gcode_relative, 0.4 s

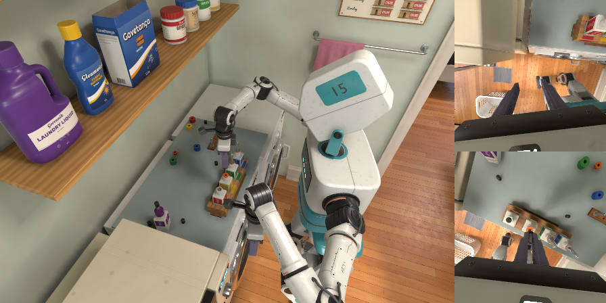R 458 -82 221, 0 -1 -100, 5 -100 1, 10. L 326 278 239, 0 0 -100, 0 -100 0, 60. Base. Camera 354 735 1121, 8 -70 -71, -99 -10 -1

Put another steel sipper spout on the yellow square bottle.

T1 G91 G1 X-0.5 Y1.6 Z-1.0 A0.0 B-0.3 C0.4 S0.3
